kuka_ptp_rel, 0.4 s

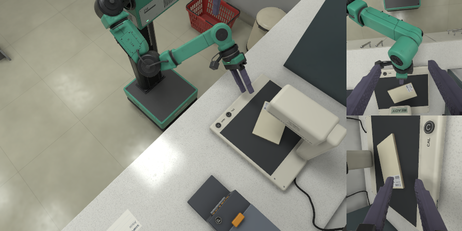R joints 48 7 -55 92 -1 -91 -30, 614 -32 1005, 75 -11 -65, -64 9 -76, 36. L joints 140 0 -97 51 135 -115 58, 435 -4 1275, 0 0 -100, 0 100 0, 80. Torso joints 758. Camera 751 -511 1777, -31 25 -92, 71 70 -5

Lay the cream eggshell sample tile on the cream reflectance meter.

R: PTP_REL {A1 -0.62, A2 0.06, A3 0.00, A4 3.04, A5 -0.48, A6 -2.62, A7 0.00}
L: PTP_REL {A1 0.04, A2 0.05, A3 0.00, A4 0.11, A5 0.04, A6 0.03, A7 0.07}
